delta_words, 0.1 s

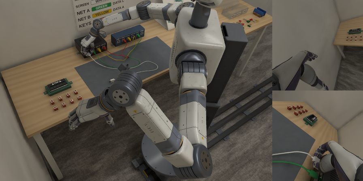R -291 1047 1254, -1 100 -2, -82 -2 -57, 14, tips 16 32 124, 24 61 125, 6 61 125, -10 43 56, -22 42 51. L -111 619 405, 0 100 0, 99 0 -10, 96, tips 15 12 123, 21 -106 124, 4 -106 125, -13 -107 122, -28 -104 102. Base. Camera 1097, 3 75 66, 100 -4 0

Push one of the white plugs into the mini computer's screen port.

R left 2 away 6 tipaway 0 close 14t501528489i497486495m499488495r500500500l500500500 L away 1 tipaway 0 B500500500
